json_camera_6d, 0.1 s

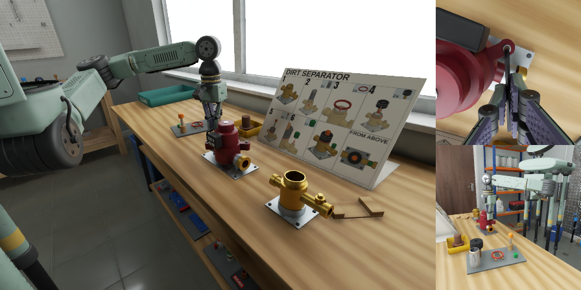R -12 -65 740, 6 89 45, -83 -21 53, 4. Base. Camera 390, -7 -89 -45
{"arm": {"position": [-0.012, -0.065, 0.740], "rotation": [-0.561, 0.401, -0.724, -0.825, -0.207, 0.525], "gripper": 0.004}, "base": [0.000, 0.000, 0.000]}

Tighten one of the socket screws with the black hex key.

{"arm": {"position": [-0.017, -0.066, 0.741], "rotation": [-0.427, 0.432, -0.794, -0.901, -0.135, 0.411], "gripper": 0.000}, "base": [0.000, 0.000, -0.001]}
